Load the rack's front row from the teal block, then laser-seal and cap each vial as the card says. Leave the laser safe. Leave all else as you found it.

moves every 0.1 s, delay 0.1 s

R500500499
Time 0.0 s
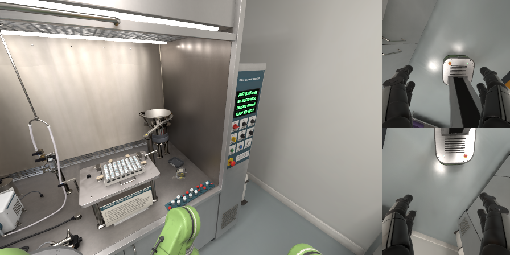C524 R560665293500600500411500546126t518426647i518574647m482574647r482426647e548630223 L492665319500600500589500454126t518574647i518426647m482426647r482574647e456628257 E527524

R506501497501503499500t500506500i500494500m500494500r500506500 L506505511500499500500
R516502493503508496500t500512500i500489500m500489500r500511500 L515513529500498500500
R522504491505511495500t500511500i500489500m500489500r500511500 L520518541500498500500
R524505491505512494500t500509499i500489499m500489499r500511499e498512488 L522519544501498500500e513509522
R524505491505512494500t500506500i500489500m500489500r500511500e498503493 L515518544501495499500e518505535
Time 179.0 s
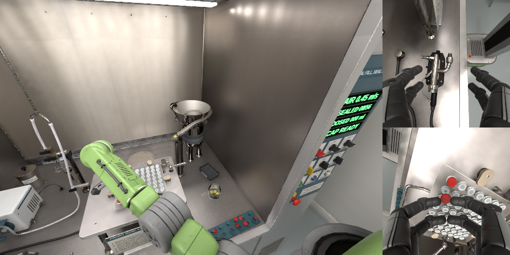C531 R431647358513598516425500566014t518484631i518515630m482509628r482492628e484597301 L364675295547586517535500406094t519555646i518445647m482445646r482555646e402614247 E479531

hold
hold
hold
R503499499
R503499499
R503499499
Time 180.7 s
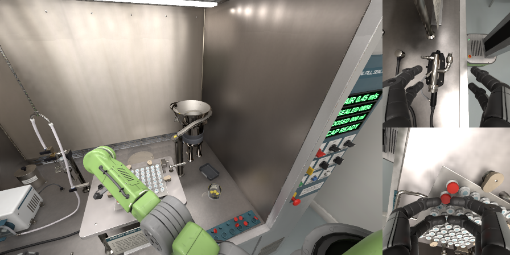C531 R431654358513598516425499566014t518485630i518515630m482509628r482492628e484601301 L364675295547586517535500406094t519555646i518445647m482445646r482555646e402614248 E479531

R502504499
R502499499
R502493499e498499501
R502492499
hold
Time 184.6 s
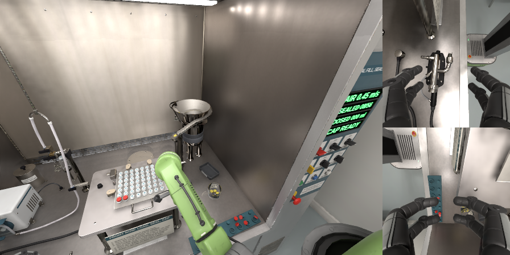C531 R497655344519598508464499593025t518480630i518520631m482520631r482480631e527620277 L363674295547586517535500406094t519555646i518445647m482445646r482555646e401612248 E479531

R543536492500512499500
R541538493500512499500
R540540493500511499500
R539540492500511500500
R538540492500511500500
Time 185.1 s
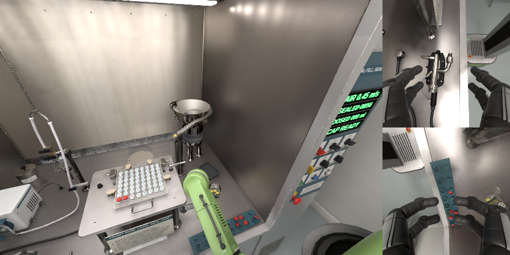C531 R519676340520598503486500599025t518480630i518520631m482520631r482480631e536633267 L363674295547586517535500406094t519555646i518445647m482445646r482555646e402612248 E479531

R537539494500511499500
R530539501501509499500
R521537510501507500500
R508530520501504500500
R496523526501502500500
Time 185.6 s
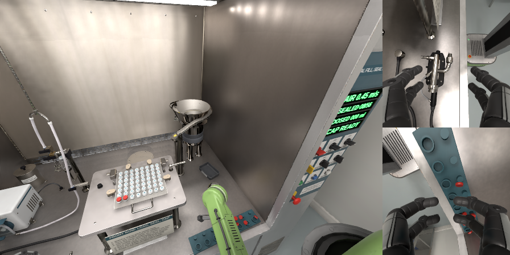C531 R535697341520598499503501600025t518480630i518520631m482520631r482480631e537641268 L363674295547586517535500406094t519555646i518445647m482445646r482555646e401612248 E479531

R494513518
R497504506
hold
hold
hold
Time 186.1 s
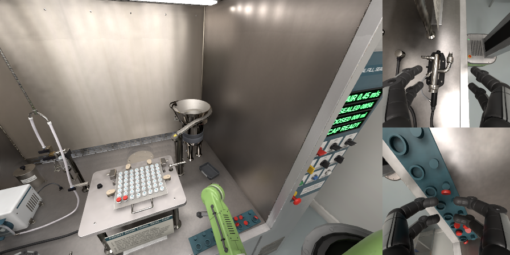C531 R533702347521598499504500600025t518480630i518520631m482520631r482480631e537641272 L363674295547586517535500406094t519555646i518445647m482445646r482555646e402612247 E479531

R501500500
hold
hold
hold
hold
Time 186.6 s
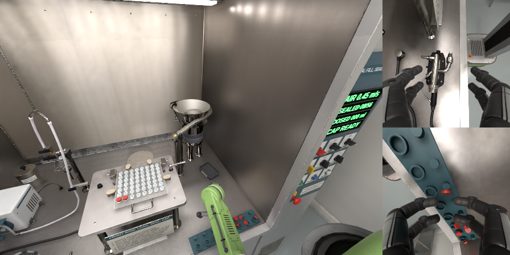C531 R533702347521598499504500600025t518480630i518520631m482520631r482480631e537642272 L363674295547586517535500406094t519555646i518445647m482445646r482555646e402612247 E479531

R500500499
hold
R500500500
hold
hold
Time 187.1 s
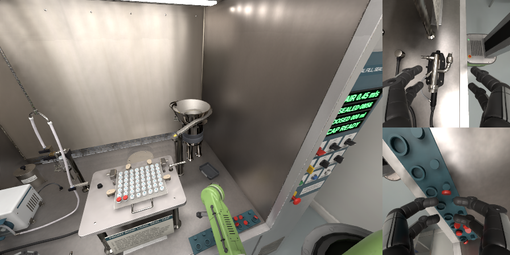C531 R533703347521598499504500600025t518480630i518520631m482520631r482480631e537642272 L363674295547586517535500406094t519555646i518445647m482445646r482555646e401612248 E479531

hold
R502508500
R503515500
R503513500
R502507499500499500500
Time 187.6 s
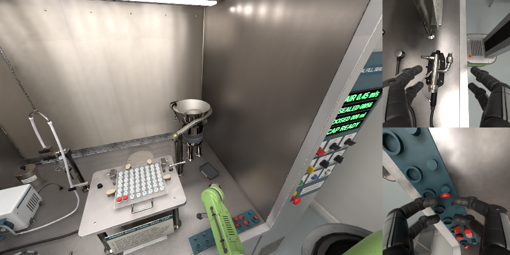C531 R533707347521598499504500600025t518480630i518520631m482520631r482480631e537643272 L363674295547586517535500406094t519555646i518445647m482445646r482555646e402612248 E479531

hold
hold
hold
Rt500505500i500495500m500495500r500505500
hold
Ri500495500m500495500r500505500
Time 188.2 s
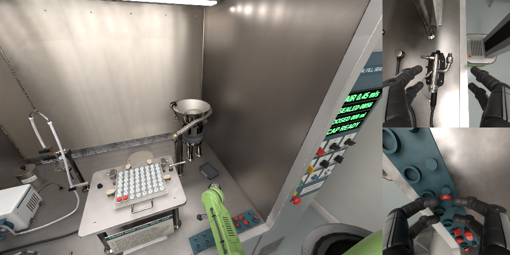C531 R533708347521598499503500600018t518483630i518517631m482517631r482483631e537643272 L363674295547586517535500406094t519555646i518445647m482445646r482555646e402612248 E479531

Rt500503500i500495500m500495500r500505500
Ri500495500m500495500r500505500
Rt500499499i500498498m500498498r500502498
R501501499t500501498i500495497m500496497r500504497
hold
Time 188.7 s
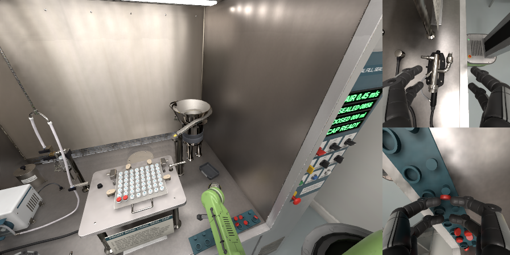C531 R533708347521598499503500600015t518483630i518514630m482512629r482488629e537643272 L363674295547586517535500406094t519555646i518445647m482445646r482555646e402612248 E479531

R501498500t500505498i500495498m500496498r500504498
R501494499m500497499r500503499
R501491499m500498500r500502500
R501490499i500494498
R500492500
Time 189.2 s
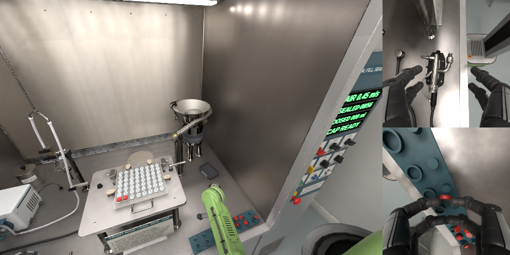C531 R534705347521598499503500600014t518484631i518514631m482508628r482492628e537642272 L363674295547586517535500406094t519555646i518445647m482445646r482555646e401612248 E479531

hold
hold
hold
hold
R495480493502498499500
R487461487504495499500
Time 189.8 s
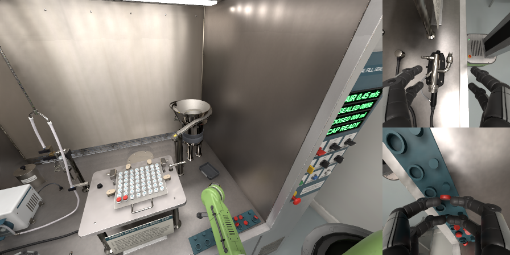C531 R533703347521598500503500600014t518484631i518514631m482508628r482492628e537641270 L363674295547586517535500406094t519555646i518445647m482445646r482555646e401612247 E479531

R477455489506492499500
R469457495507491499500
R465458499507490499500
R465458500507490498500
R465458500508490498500
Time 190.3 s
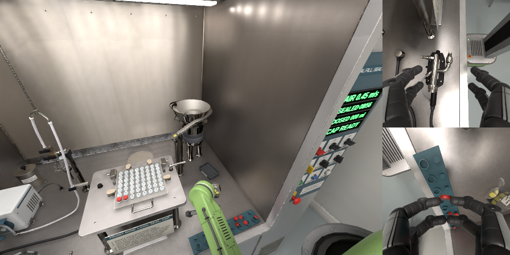C531 R518679345522596516486487598014t518484631i518514631m482508628r482492628e536635267 L363674295547586517535500406094t519555646i518445647m482445646r482555646e401612248 E479531

R465458499508489499500
R465458499507489499500
R465459500507490499500
R462462501506489498500
R459465504504489497500
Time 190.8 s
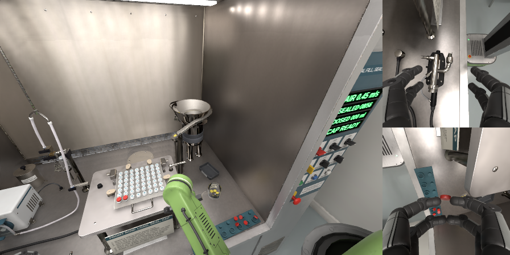C531 R498656345520592534467474591014t518484631i518514631m482508628r482492628e529628270 L363674295547586517535500406094t519555646i518445647m482445646r482555646e401612248 E479531

R456470506502489497500
R454474507500488497500
R452478509498487496500
R450483511497488495500
R449489513495488495500
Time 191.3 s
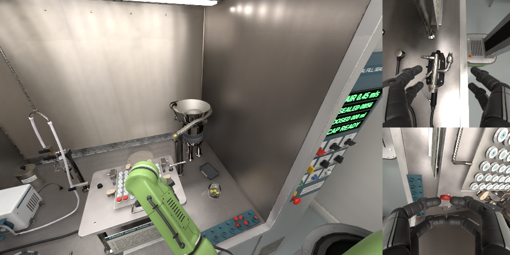C531 R472642350520590539445477581014t518484631i518514631m482508628r482492628e511617282 L363674295547586517535500406094t519555646i518445647m482445646r482555646e402612248 E479531

R448493514493488495500
R448496515492488494500
R450500515492488494500
R459508513493490495500
R470515510495493497500
